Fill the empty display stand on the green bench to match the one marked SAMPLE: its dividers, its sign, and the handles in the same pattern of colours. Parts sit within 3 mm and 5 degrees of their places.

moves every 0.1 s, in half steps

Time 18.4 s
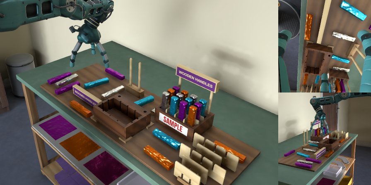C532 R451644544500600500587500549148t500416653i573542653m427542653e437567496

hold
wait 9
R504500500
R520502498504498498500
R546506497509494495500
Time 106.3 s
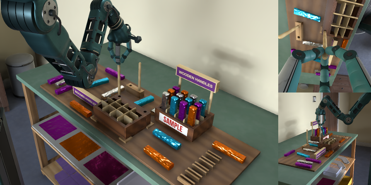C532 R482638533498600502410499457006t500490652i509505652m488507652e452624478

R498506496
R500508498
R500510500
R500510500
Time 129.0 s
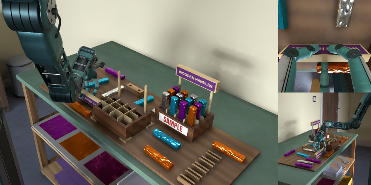C532 R444690548500600500526500404028t500478653i515509654m476514653e440632466

Ri493496499
Ri493496499
Ri493496499
Ri495497498
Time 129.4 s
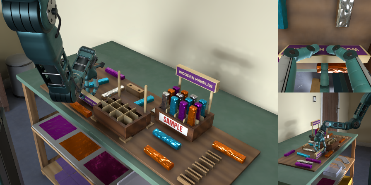C532 R444690548500600500526500404026t500478653i511507654m475514653e440632466

Rt500507497i490494494m509495497
Rt500513495i484491489m516491493
Rt500515493i480488486m522487490
R500500500500500498500m521488490
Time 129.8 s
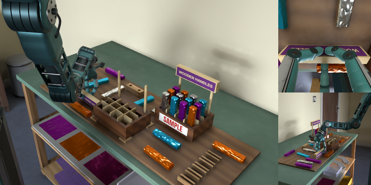C532 R444690548500600500526500404016t500489648i508505652m475514653e440632466

hold
hold
Rt500503499
R500498500
R500490500
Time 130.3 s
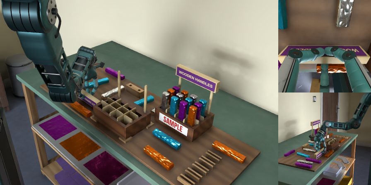C532 R444690548501600499526499404014t500491648i507504652m475514653e440632466

R500480500t500503498
R500472500
R500466500
R500458500
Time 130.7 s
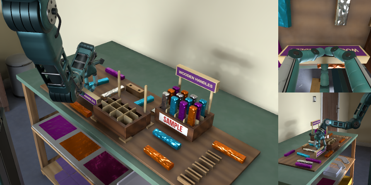C532 R444685548501600500526499404014t500491647i507504652m475514653e440632466

R500454500
R500458500
R500466500
R500478502
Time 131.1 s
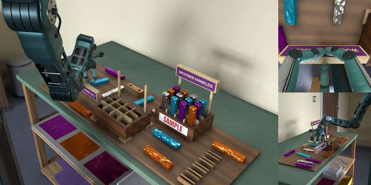C532 R444676548501600500526500404014t500491647i507504652m475514653e440631467

hold
hold
hold
R500496498
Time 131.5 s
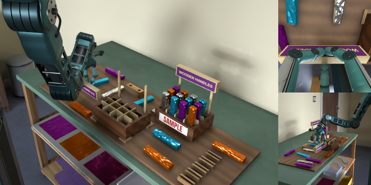C532 R444675548501600499526499404014t500491647i507504652m475514653e441631467

R500484498e500484500
R500472500e500470500
R500470500e500468500
R500482498e500482500
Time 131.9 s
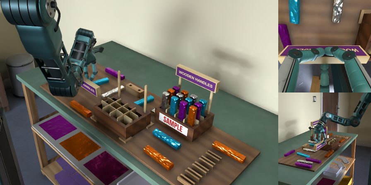C532 R444670548501600500526499404014t500491647i507504652m475514653e441626467

hold
R500500500
hold
hold
